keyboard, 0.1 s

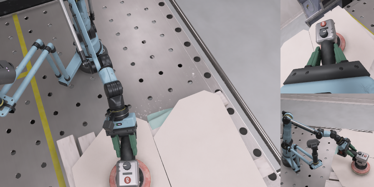R -49 831 203, 18 66 -73, -98 18 -8, 43. Camera 1035, 0 89 45, 100 1 0

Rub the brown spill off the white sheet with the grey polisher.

> x9
